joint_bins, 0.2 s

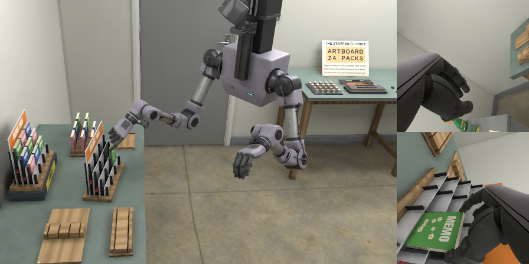R joints 23 2 97 1 -64 -49, 648 -320 166, 44 -48 -76, 80 60 9, 48, tips 16 3 125, 24 87 125, 5 45 65, -12 43 57, -28 39 52. L joints 9 25 131 11 -69 0, 539 355 294, 55 22 -80, -83 24 -51, 14, tips 15 -32 124, 22 -62 125, 5 -61 125, -12 -62 122, -31 -63 110. Torso joints 463. Base. Camera 1601 1037 1189, -66 -57 -50, -68 73 6

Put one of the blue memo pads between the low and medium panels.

125 128 125 128 134 128 88 128 128 128 128 128 128 128 128 128 128 128 128 128 128 128 128 128 128 128 128 128 39 128 128 128 128 128 128 128 128 128 128 128 128 128 128 128 128 128 128 128
